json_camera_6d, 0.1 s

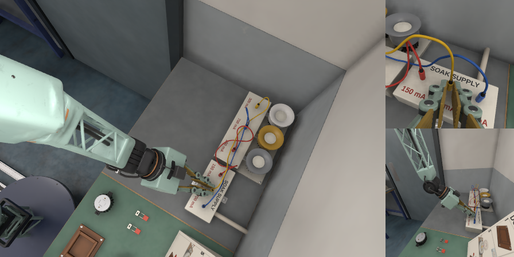R 48 204 878, 65 41 64, -26 91 -32, 10. Base. Camera 969, 4 -33 -94
{"arm": {"position": [0.048, 0.204, 0.878], "rotation": [0.711, -0.048, -0.701, -0.257, 0.910, -0.324], "gripper": 0.010}, "base": [0.000, 0.000, 0.000]}

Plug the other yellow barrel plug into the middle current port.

{"arm": {"position": [0.048, 0.204, 0.877], "rotation": [0.712, -0.049, -0.700, -0.257, 0.911, -0.324], "gripper": 0.024}, "base": [0.000, 0.000, 0.000]}
